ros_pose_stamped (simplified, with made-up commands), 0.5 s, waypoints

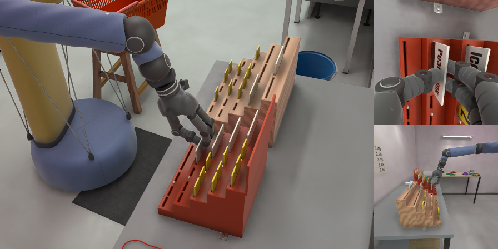R 762 -733 109, 39 -2 -92, 90 -19 39, 0, tips 0 -2 173, 15 18 180, -15 18 180. Base. Camera 938 -1644 1054, -16 71 -69, 98 18 -4
pose: {position: {x: 0.7618, y: -0.7331, z: 0.1086}, orientation: {x: 0.756, y: 0.623, z: 0.149, w: 0.134}}
gripper: {position: 0.0000}
thumb: {thumb_x: 0.0000, thumb_y: -0.0020, thumb_z: 0.1726}
index: {index_x: 0.0152, index_y: 0.0176, index_z: 0.1801}
middle: {middle_x: -0.0152, middle_y: 0.0175, middle_z: 0.1801}
base: {forward: 0.0000, left: 0.0000, turn_left: 0.000}

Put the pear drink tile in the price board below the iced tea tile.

pose: {position: {x: 0.7615, y: -0.7366, z: 0.1013}, orientation: {x: 0.752, y: 0.628, z: 0.140, w: 0.142}}
thumb: {thumb_x: 0.0000, thumb_y: 0.0045, thumb_z: 0.1698}
index: {index_x: 0.0152, index_y: 0.0061, index_z: 0.1760}
middle: {middle_x: -0.0152, middle_y: 0.0066, middle_z: 0.1760}
